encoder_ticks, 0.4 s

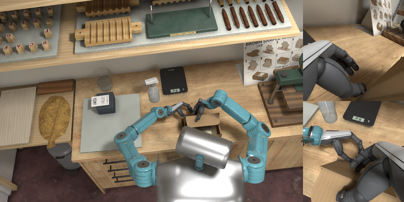R joints 60 24 -46 107 65 -96 76, 436 -32 179, -44 47 -76, 88 5 -47, 58, tips 16 8 124, 21 81 125, 4 82 125. L joints 59 29 -74 78 105 -28 15, 521 -8 60, -29 -76 -59, -94 35 0, 30, tips 15 -25 124, 21 -69 125, 4 -69 125. Torso joints 385. Base. Camera -391 107 1676, 53 6 -84, -1 -100 -8
2728,2321,1527,3260,2792,953,2911,58,16,8,124,21,81,125,4,82,125,2715,2383,1206,2932,3241,1733,2223,30,15,-25,124,21,-69,125,4,-69,125,385,0,0,2048

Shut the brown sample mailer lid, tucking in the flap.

2657,2367,1503,3371,2674,1033,2913,45,16,18,124,21,76,125,4,80,125,2715,2382,1206,2930,3242,1733,2222,30,15,-24,124,21,-69,125,4,-70,125,384,0,0,2048
